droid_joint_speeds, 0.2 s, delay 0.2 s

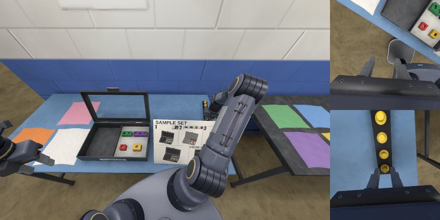R joints 41 35 -8 90 -13 41 -6, 366 -546 46, 0 0 -100, -55 -84 0, 26. L joints 16 -9 10 107 -18 80 -3, 316 321 332, 0 0 -100, 1 -100 0, 50. Torso joints 588. Base. Head -24 49. Camera 43 -33 749, 60 -27 -75, -41 -91 0

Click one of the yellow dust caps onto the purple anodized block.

[0.02, 0.06, 0.00, -0.01, 0.00, -0.05, -0.01, 0.77, 0.00, 0.00, 0.00, 0.00, 0.00, 0.00, 0.00, 0.55, 0.000, 0.000, 0.000, 0.00, 0.00, 0.00]
